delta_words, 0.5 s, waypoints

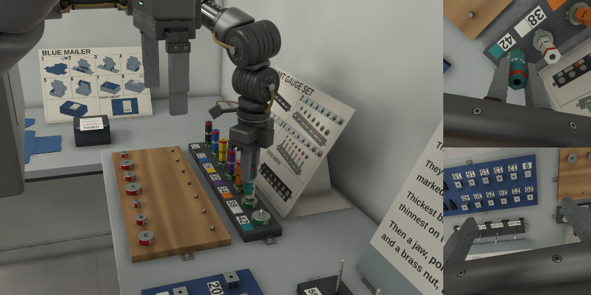R -69 154 513, 0 100 0, -40 0 92, 110. L 74 426 805, 0 100 0, 57 0 82, 20. Base. Camera 540, 1 41 91, 100 -3 0

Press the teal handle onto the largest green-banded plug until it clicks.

R right 0 tipaway 0 L right 32 down 23 near 19 cw 7 close 20 B500500500
